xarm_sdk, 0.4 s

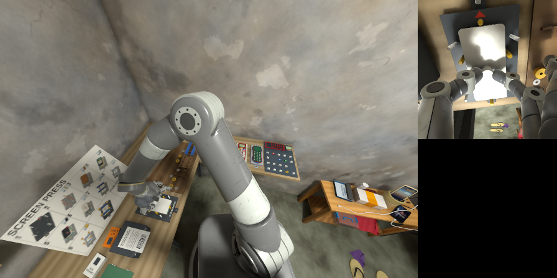R 279 427 61, 4 -1 -100, 90 -44 5, 14, tips 0 -20 175, 30 98 175, 0 18 177, -30 96 176. Base. Camera 19 153 831, 67 -3 -74, -5 -100 0
arm.set_servo_cartesian([278.7, 427.1, 60.5, 177.4, -0.4, 64.1])
arm.set_gripper_position(80)
arm.move_thumb(0.0, -19.7, 175.0)
arm.move_index(30.3, 97.8, 175.4)
arm.move_middle(0.0, 18.0, 177.0)
arm.move_ring(-30.3, 95.9, 176.2)
base.move(0.0, 0.0, 0.0)

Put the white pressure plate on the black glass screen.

arm.set_servo_cartesian([278.7, 427.5, 60.6, 177.0, -0.6, 64.1])
arm.set_gripper_position(107)
arm.move_thumb(0.0, -22.8, 175.2)
arm.move_index(30.3, 98.4, 175.1)
arm.move_middle(0.0, 20.9, 177.5)
arm.move_ring(-30.3, 96.1, 176.1)
